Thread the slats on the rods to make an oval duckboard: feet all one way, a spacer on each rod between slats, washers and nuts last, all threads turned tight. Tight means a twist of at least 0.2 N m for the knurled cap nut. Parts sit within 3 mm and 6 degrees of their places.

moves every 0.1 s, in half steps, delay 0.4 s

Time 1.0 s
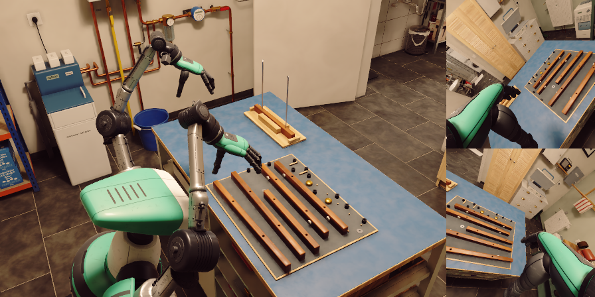C536 R498689482499600500599501516096t515488623i521606624m504606625r487607622l472604602e472689408 L464677577501600500401501484096t515512623i521394624m504394625r487393622l472396602e392695558

hold
R499496499 L497496500
R496486499e499490501 L496486499e500494508
R493474499e497476500 L493474499501500499500e496484516
R492462500500500497500e493462499 L493462499e490470516
R493456499e491456497 L493456499e490458513
R496448499e487450499 L496448499499500499500e492450509
R499442499e483448503 L499442499e496446504
R500446500e484450504 L499446499e496446501
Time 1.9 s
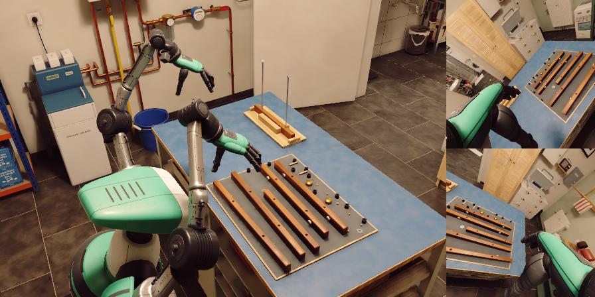C536 R498685481500600500599500516096t515488623i521606624m504606625r487607622l472604602e471685408 L463673577501600500401501484096t515512623i521394624m504394625r487393622l472396602e392692560

R500452500e489454500 L500454500e492450503
R501456501e490454496 L500458500e489452506
R500456500e489452494 L500456500501500499500e489452506
R500456500e489454497 L500454500e492452503
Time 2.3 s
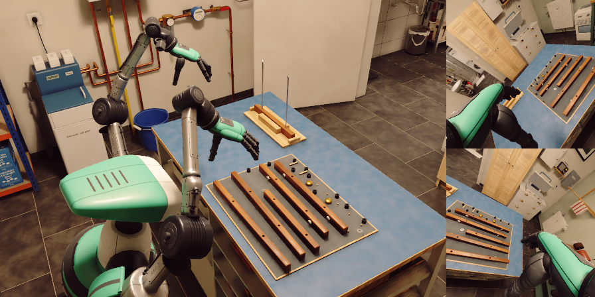C536 R496674481501600500599499516096t515488623i521606624m504606625r487607622l472604602e468674409 L462662577502600499401502484096t515512623i521394624m504394625r487393622l472396602e391681561

R501458499e490456496 L501458499e492454503
R503458500e490456499 L501458499e493452501
R503458500e490456496 L501460499e492454503
R500458500e490456499 L500458500e493452501
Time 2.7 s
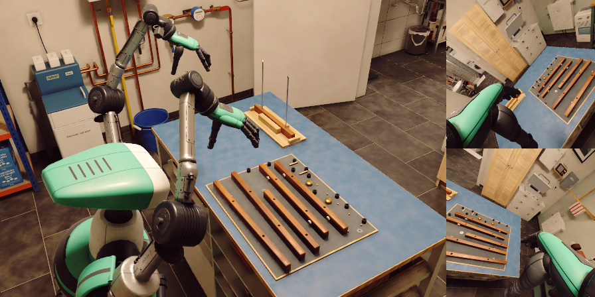C536 R496664481501600500599499516096t515488623i521606624m504606625r487607622l472604602e465664409 L462652577502600500401502484096t515512623i521394624m504394625r487393622l472396602e389670562

R500456500e490456499 L501456501500500500500e494452500
R500456500e489456500 L501456501e497450500
R503460500e490458499 L503460500e496454501
R503462500e493460499 L501462499e496456501
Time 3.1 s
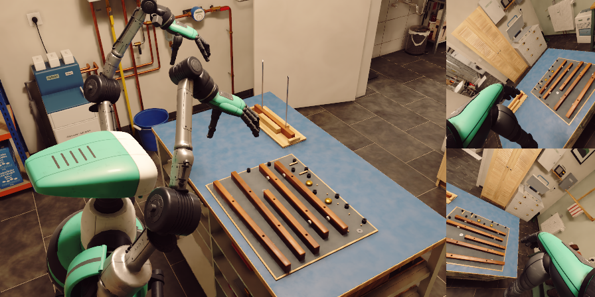C536 R497656481501600500599499516096t515488623i521606624m504606625r487607622l472604602e463655409 L462644577502600500401502484096t515512623i521394624m504394625r487393622l472396602e387661562

R503460500e492458500 L503458500e497454500
R501458501e490458501 L503456500500500500500e497452500
R501456501e490456501 L501456499e499452499
R503460500e493458501 L500460500e499456501
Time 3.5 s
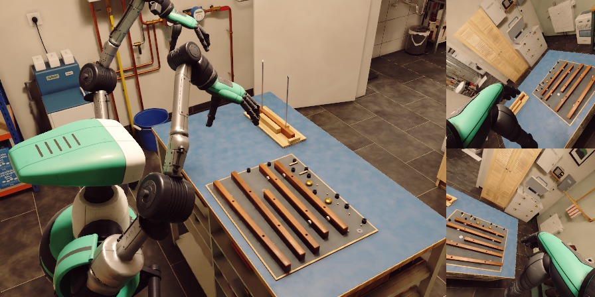C536 R497647481501600500599500516096t515488623i521606624m504606625r487607622l472604602e461646409 L462635577502600500401502484096t515512623i521394624m504394625r487393622l472396602e386651562

R503460500501500501500e493460501 L501460501e499458501
R503466500e497462500 L504464501500500500500e499460504
R503474500e500464494 L504472501e494464509
R503484500e501474496 L503484500e494478509
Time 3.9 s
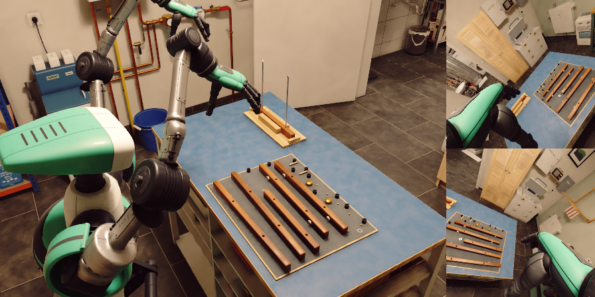C536 R498638481501600500599499516096t515488623i521606624m504606625r487607622l472604602e459637409 L463626577501600500401501484096t515512623i521394624m504394625r487393622l472396602e386641562

Re503490500 Le500492506
R500498500499500501500
L503498500500500500500
hold
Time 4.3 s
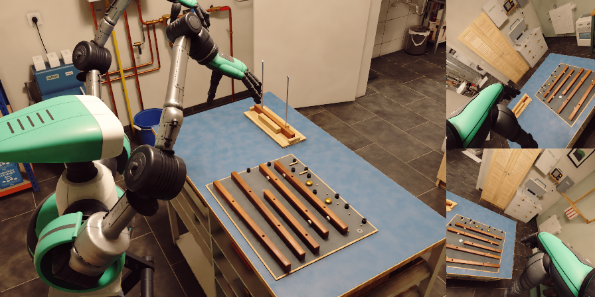C536 R498632482500600500599500516096t515488623i521606624m504606625r487607622l472604602e458630408 L463620577501600500401501484096t515512623i521394624m504394625r487393622l472396602e385634564

hold
R499498499 B500501499
B501506492
B503516478
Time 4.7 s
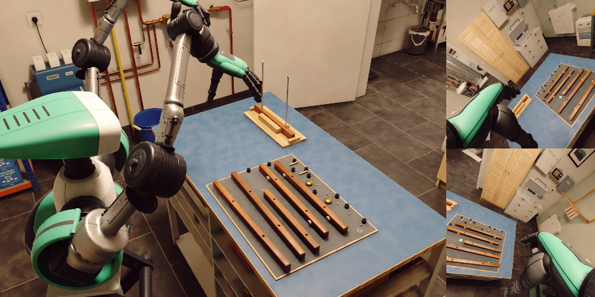C536 R498632482499600500599501516096t515488623i521606624m504606625r487607622l472604602e459631409 L464620577501600500401501484096t515512623i521394624m504394625r487393622l472396602e385634564

B506527462
L503504514499500501500 B508537448
B510545438
B512551430
